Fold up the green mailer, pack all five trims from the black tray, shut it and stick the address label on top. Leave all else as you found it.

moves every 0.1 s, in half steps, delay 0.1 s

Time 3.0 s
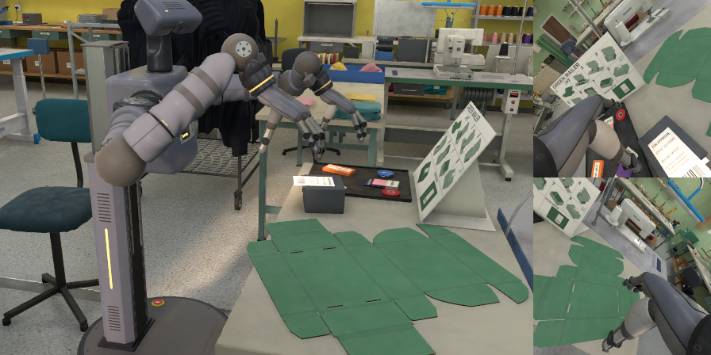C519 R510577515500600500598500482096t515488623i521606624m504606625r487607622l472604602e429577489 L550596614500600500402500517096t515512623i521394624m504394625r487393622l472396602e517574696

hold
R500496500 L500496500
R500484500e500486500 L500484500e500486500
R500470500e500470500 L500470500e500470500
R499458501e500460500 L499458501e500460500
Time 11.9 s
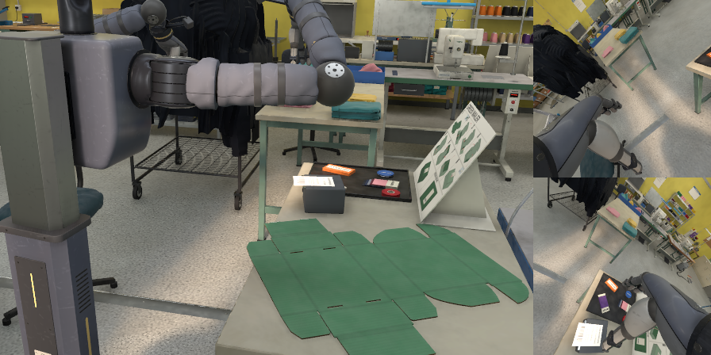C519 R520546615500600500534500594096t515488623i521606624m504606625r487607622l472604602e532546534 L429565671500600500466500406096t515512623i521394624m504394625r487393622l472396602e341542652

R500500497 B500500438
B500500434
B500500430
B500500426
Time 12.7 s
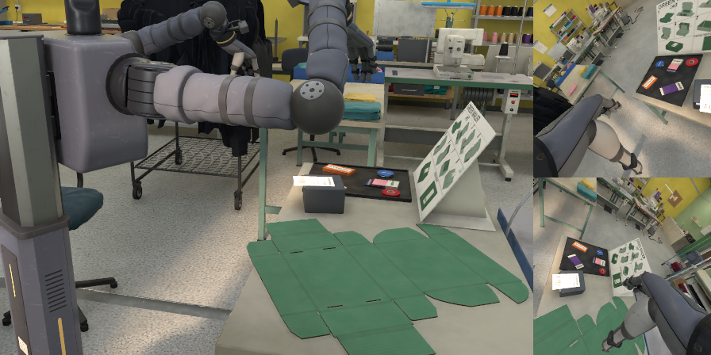C519 R542546552500600500571500571096t515488623i521606624m504606625r487607622l472604602e519546475 L483565642500600500430500429096t515512623i521394624m504394625r487393622l472396602e394542662

B500500417
B500500418
B500500420
B500500422
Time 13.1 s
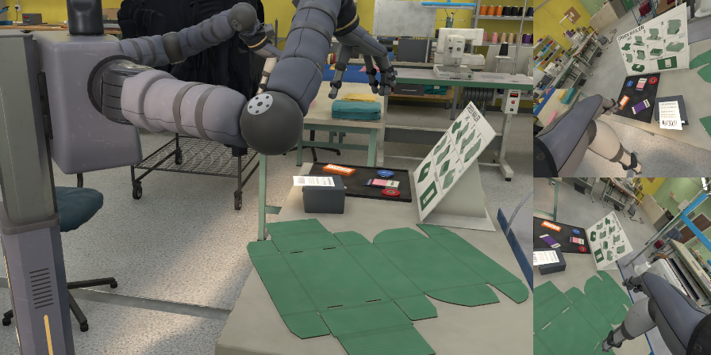C519 R542546514500600500586500551096t515488623i521606624m504606625r487607622l472604602e500546445 L507565615500600500414500449096t515512623i521394624m504394625r487393622l472396602e426542657

B500500424
B500500427
B500500431
R499498501 B500500436
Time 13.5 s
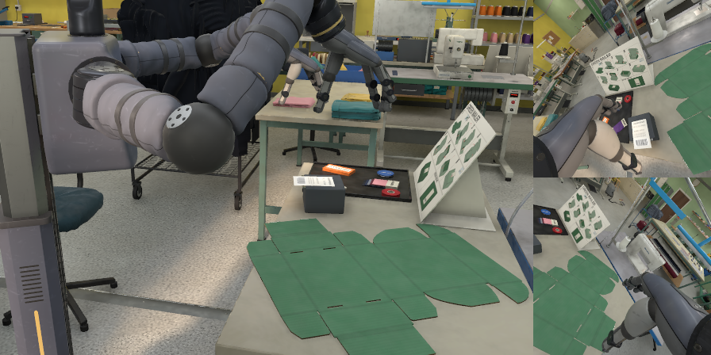C519 R531546476500600500596500527096t515488623i521606624m504606625r487607622l472604602e470546417 L524565583500600500404500472096t515512623i521394624m504394625r487393622l472396602e459542642

B500500441
R500498503 B500500446
B500500453
B500500459
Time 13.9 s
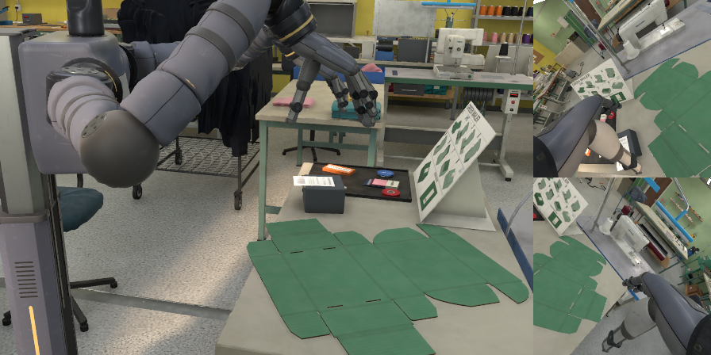C519 R521546455500600500599500512096t515488623i521606624m504606625r487607622l472604602e453546408 L529565562500600500401500487096t515512623i521394624m504394625r487393622l472396602e473542632

R500500503 B500500466
L500500503 B500500473
B500500481
L499500504 B500500488
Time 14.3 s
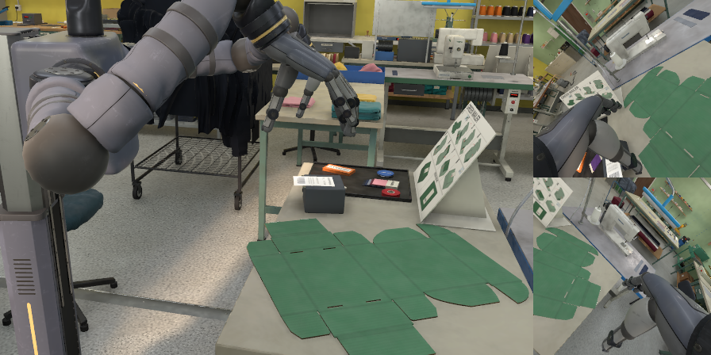C519 R512546443500600500600500503096t515488623i521606624m504606625r487607622l472604602e439546402 L531565548500600500400500497096t515512623i521394624m504394625r487393622l472396602e483542622

R501500504 L499500504
hold
hold
hold
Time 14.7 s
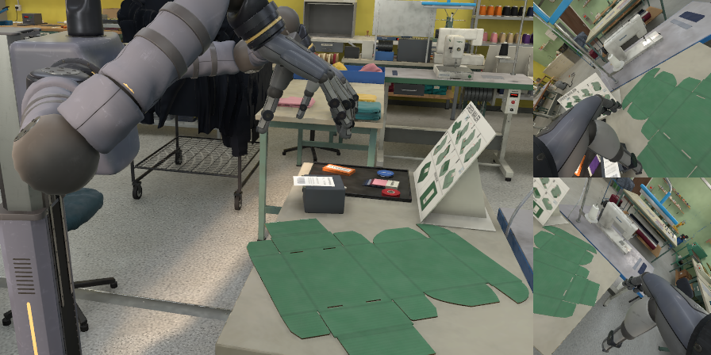C519 R511546442500600500600500501096t515488623i521606624m504606625r487607622l472604602e437546401 L531565547500600500400500499096t515512623i521394624m504394625r487393622l472396602e484542620

hold
hold
L500502500
L501510499500502500500e501516499
L503520500500504500500e503532497
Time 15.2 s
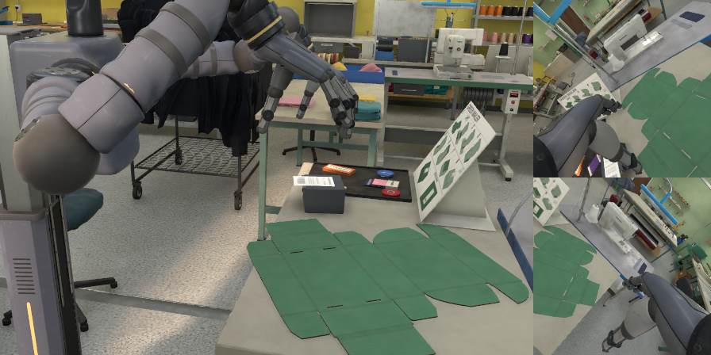C519 R511546442500600500600500501096t515488623i521606624m504606625r487607622l472604602e437546401 L531565547500600500400500498096t515512623i521394624m504394625r487393622l472396602e484543621

L504528499501506499500e501548496
L506536500501508499500e500564492
L506546503501508499500e496574493
L504554507503506500500e492580491
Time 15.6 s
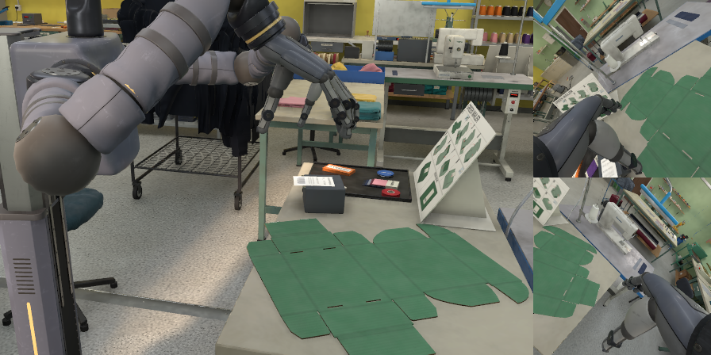C519 R511546442500600500600500501096t515488623i521606624m504606625r487607622l472604602e437546401 L532571547501600501400501503096t515512623i521394624m504394625r487393622l472396602e485553619

L504562513503504500500e485592490
L504566518501502501500e476598490
L500570525503500503500e469600488
L495572532503498503500e461596488
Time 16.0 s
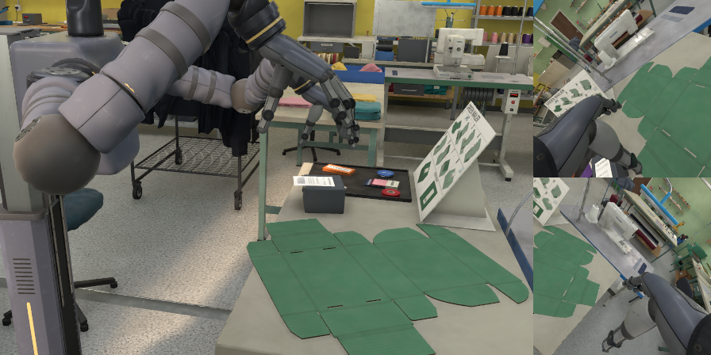C519 R511546442500600500600500501096t515488623i521606624m504606625r487607622l472604602e437546401 L533585549500600502400500506096t515512623i521394624m504394625r487393622l472396602e481572617

L493574538504496504500e455590488
L491572542507494504500e453580490
L487568544508492506500e453570490
L484560541507492507500e456560490
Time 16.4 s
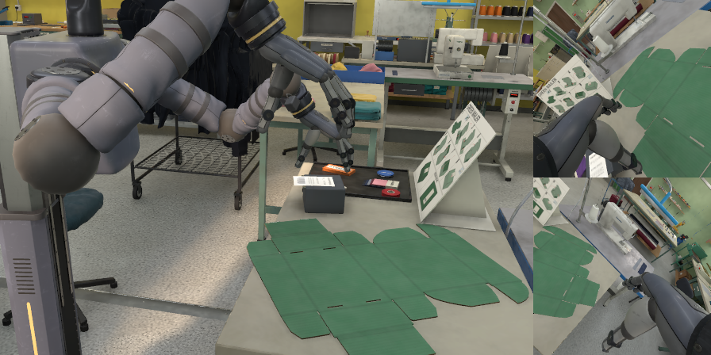C519 R511546442500600500600500501096t515488623i521606624m504606625r487607622l472604602e437546401 L532601558497600505400497504096t515512623i521394624m504394625r487393622l472396602e472592615

L484550535506492506500e462548493
L487538527506494506500e470534495
L490524518e482520496
L496512510
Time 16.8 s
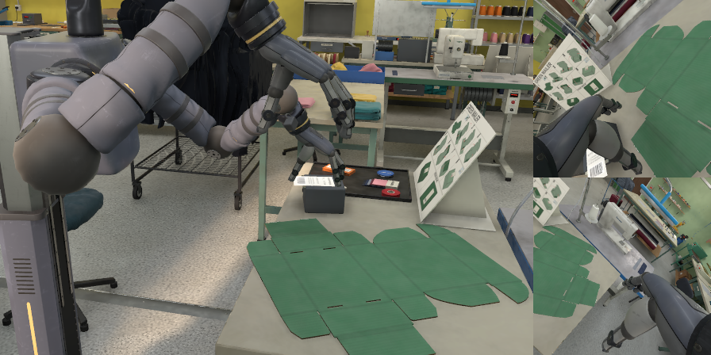C519 R511546442500600500600500501096t515488623i521606624m504606625r487607622l472604602e437546401 L529612566492599509400492498096t515512623i521394624m504394625r487393622l472396602e463603613

hold
L500500500
hold
hold
R515522507499496501500t500508501i500492501m500492500r500492500l500494503
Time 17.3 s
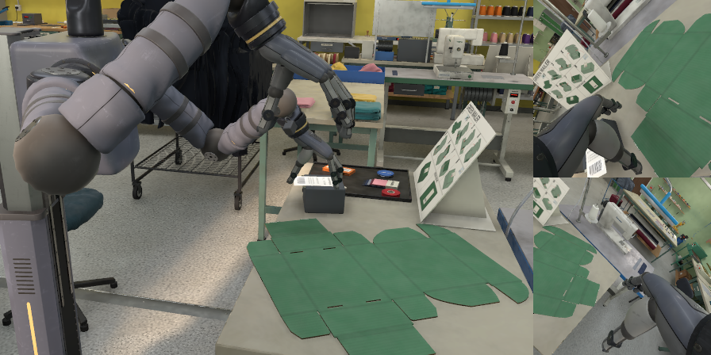C519 R511546442500600500600500501096t515488623i521606624m504606625r487607622l472604602e437546401 L528614567491599510400491498096t515512623i521394624m504394625r487393622l472396602e462605614

R532546513499490501500t500512501i500488501m500488500r500488500l500491505
R548566517497486503500t500512501i500487501m500488500r500488500
R558578522494484503500t500512500i500489500m500488500r500488500l501494503
R561584525494484503500t500512500i500488500m500488500r500488500l501492503
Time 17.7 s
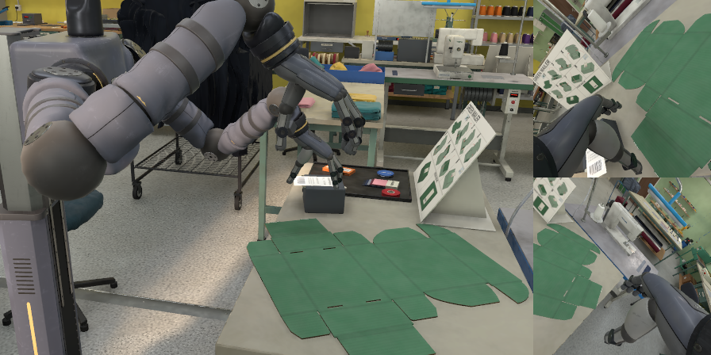C519 R518555444498600499600502508081t515499624i521594625m504596625r488596622l472597606e440549402 L528614567491599510400492498096t515512623i521394624m504394625r487393622l472396602e462605614

R561584525497484503500t500513500i500489500m500488500r500488500l501490502
R559582523496482501500t500504500i500499500m500499500r500495500
R559584523496482501500t501514499i500495500m500497500r500495500l500493500
R561584525496484501500t500499500i500499500m500499500
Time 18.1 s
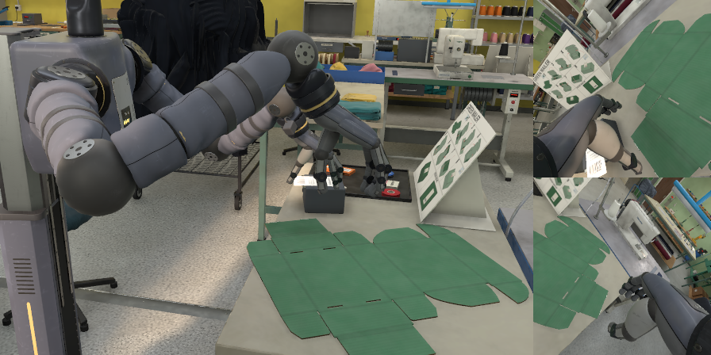C519 R531574449496600495598505521056t515512624i521582626m504583625r488583622l473586609e447555406 L528614567491599510400492498096t515512623i521394624m504394625r487393622l472396602e462604614

R561584525496484501500t500511499i500492499m500494499e542524532
R561582525496482501500t499497500i500499500m500497500
R561582522496482501500t500508500i500496500m500498500
R561584522494482503500t500495500i500502500
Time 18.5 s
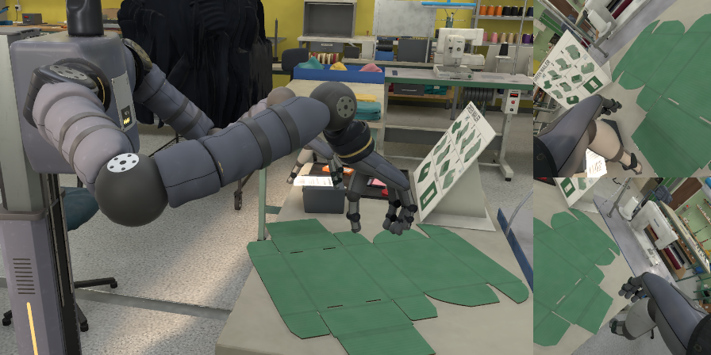C519 R544592454495599491594508533045t515519624i521578625m504580625r488580622l473582609e457562413 L528614567491599510400492498096t515512623i521394624m504394625r487393622l472396602e462604614

R561584525494484503500
R561582525496484501500
R559580523496484501500t500498500
R549568519496486501500
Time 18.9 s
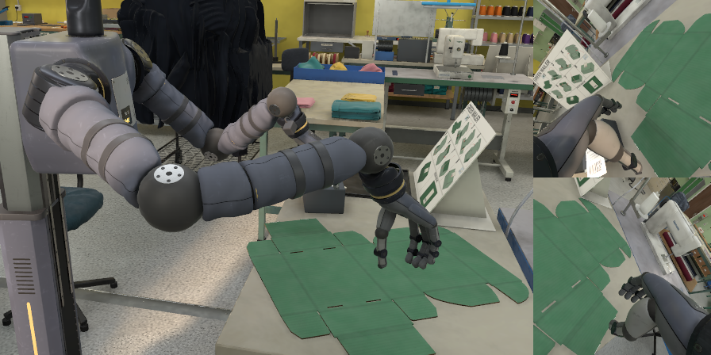C519 R558611459493599487588512545050t515515624i521579625m504580625r488580622l473582609e467569425 L528614567491599510400492498096t515512623i521394624m504394625r487393622l472396602e462604614

R538552516497488500500
R521526507
R506506503
hold
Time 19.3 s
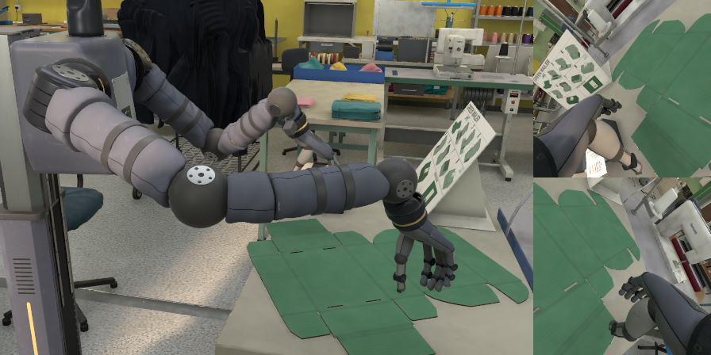C519 R566623462493598484584514552050t515514624i521580625m504580625r488580622l473582609e474572435 L528614567491599510400491498096t515512623i521394624m504394625r487393622l472396602e462604614

hold
hold
hold
hold
Re499516507
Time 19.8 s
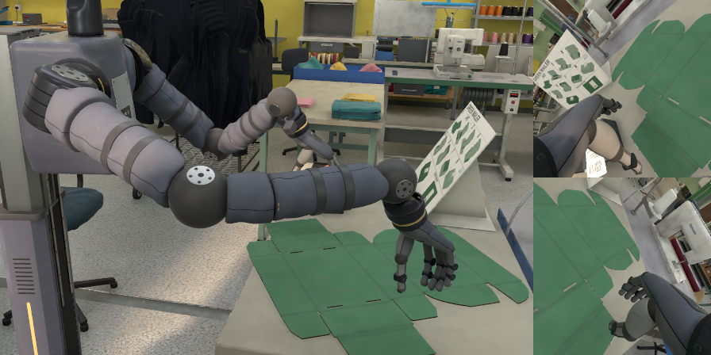C519 R566623462494599484584514552050t515514624i521580625m504580625r488580622l473582609e474572435 L528614567491599510400491498096t515512623i521394624m504394625r487393622l472396602e462604614

Re497532517
R500500500e498534521
Re500532523
Re498530524
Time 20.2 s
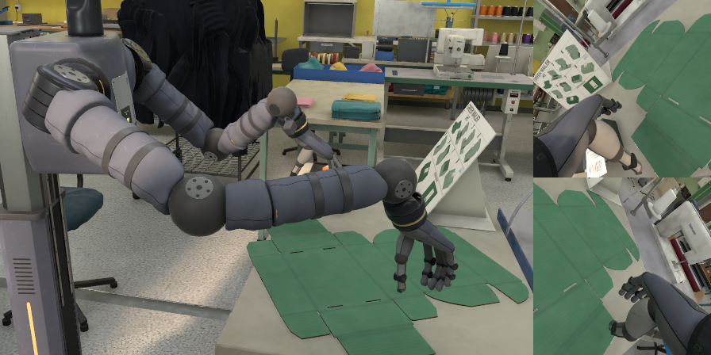C519 R566622462494599484584514552050t515514624i521580625m504580625r488580622l473582609e473577438 L528614567491599510400491498096t515512623i521394624m504394625r487393622l472396602e462604614

Re500528525
Re500528528
Re501528533
Re501522530
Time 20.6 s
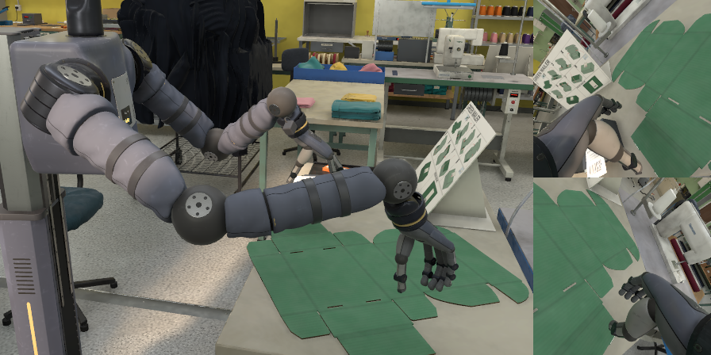C519 R566622462494599484584514552050t515514624i521580625m504580625r488580622l473582609e473584444 L528614567491599510400491498096t515512623i521394624m504394625r487393622l472396602e462604614

hold
R500500500
hold
hold
hold
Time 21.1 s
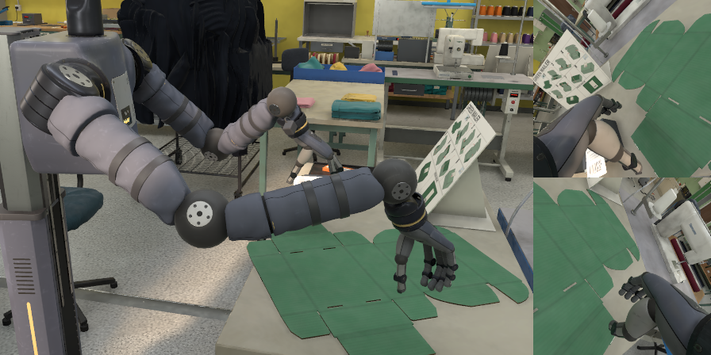C519 R566623462494599484584514552050t515514624i521580625m504580625r488580622l473582609e474587447 L528614567491599510400491498096t515512623i521394624m504394625r487393622l472396602e462604614

R499520499 L500528500
R497544497 L501560499
R499564496 L500584497
R499568496 L500594497
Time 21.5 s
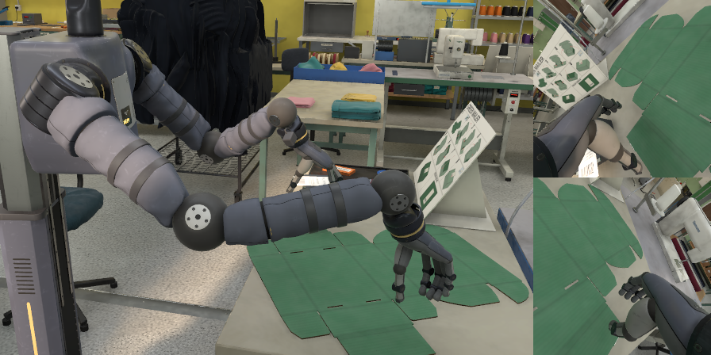C519 R566629462493599484584514552050t515514624i521580625m504580625r488580622l473582609e473588448 L528622567491599510400491498096t515512623i521394624m504394625r487393622l472396602e459607614

R499554499 L500584497
R499538499 L500564497
R500526500 L499546499
R500522500 L500532500
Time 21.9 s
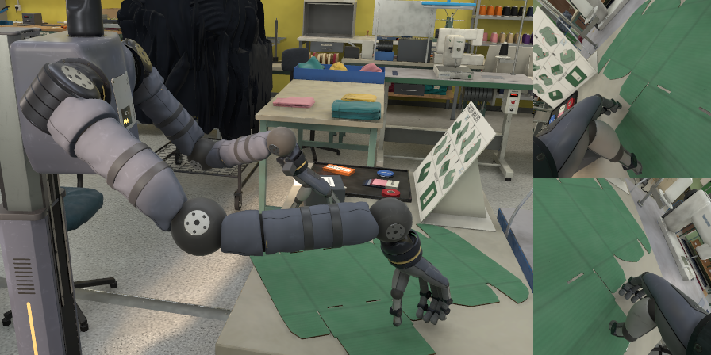C519 R566641461493599484584514552050t515514624i521580625m504580625r488580622l473582609e471591450 L528640566491599510400491498096t515512623i521394624m504394625r487393622l472396602e451612614

R500514500 L500516500
hold
hold
hold
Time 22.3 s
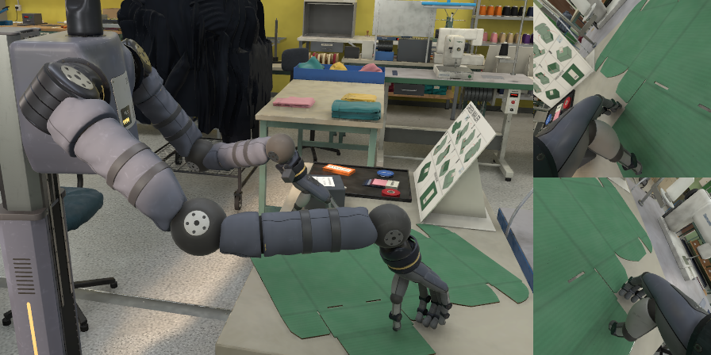C519 R566642461494599484584513552050t515514624i521579625m504580625r488580622l473582609e471592450 L528642566492599510400492498096t515512623i521394624m504393625r487393622l472396602e451613614

Ri500501501
hold
R494504500 L500500497
R489504503 L497500491
R466506500499506501500i501501500 L490500490501504501500m500501500
R431506489499514501500 L483500494501514501500
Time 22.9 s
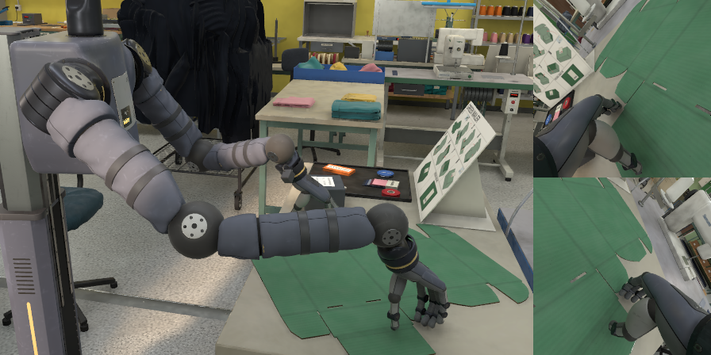C519 R565642462494599484585513551051t515514624i520580626m504580625r488580622l473582609e470593449 L528642565491599510400492498096t515512623i521394624m504393625r487393622l472396602e451613614

R404506482500518503500 L477500500500520500500
R394506481500522503500i501497500 L477500500500522500500
R394508481499522504500 L477500500500522500500
R393508482499522504500i501496500 L479500498499522501500
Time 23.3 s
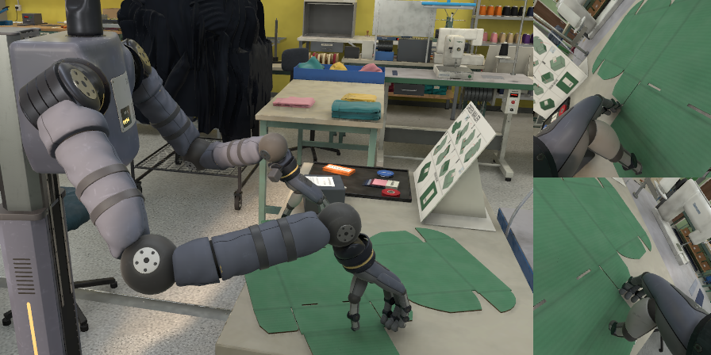C519 R545642459493599485592512538052t515514624i521582626m504580625r488580622l473582609e453603439 L523642565493599512401492513096t515512623i521394624m504394625r487393622l472396602e448613617

R391508483499522504500 L480500497499522501500
R390508485500522506500i500496500e408520467 L479500496500522500500
R394506489500522506500i500496500 L477500494500520500500
R402506492499520504500 L477500494500518500500
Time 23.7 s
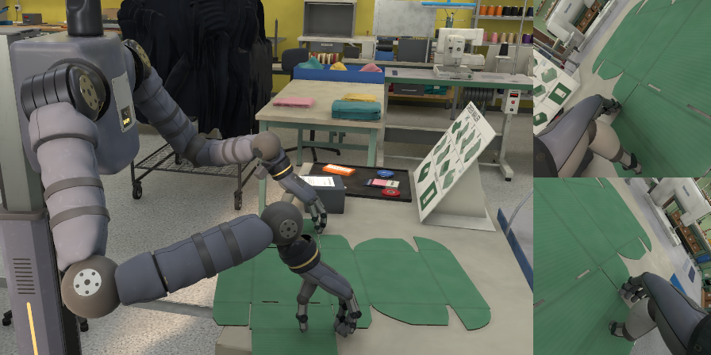C519 R522642456491599487597512523051t515514624i521580625m504580625r488580622l473582609e433608429 L518642564495599513405492529096t515512623i521394624m504394625r487393622l472396602e445613622

R410506493499516504500 L479500493500516500500
R414506495499516504500 L479500493500516500500i500501500
R434506495500512503500 L483500494500512500500
R466506497 L492500497
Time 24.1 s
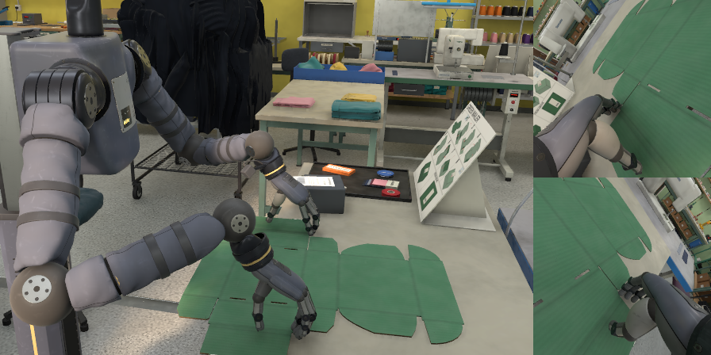C519 R503642455489599488599512510050t515514624i521579625m504580625r488580622l473582609e416609425 L513642563497599513409492541096t515512623i521394624m504394625r487393622l472396602e443613626

R496500496500502506500 L504496501500502503500
R510490490 L516484504
R513472490 L517470503500500500500
R506454497i499502500 L508456500e523484503
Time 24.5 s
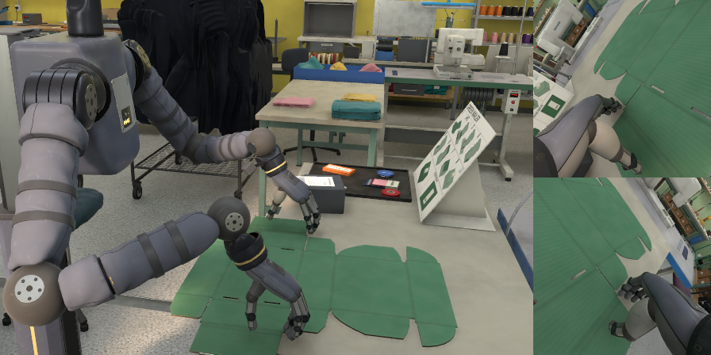C519 R502640453487598489599514509049t515514624i522577626m504580625r488580622l473582609e414608424 L515640563496599513410491542096t515512623i521395624m504394625r487393622l472396602e444612626

R499450504 L497450497
R496452507 L493452496
R497466506i500501500 L496466496
R499484501
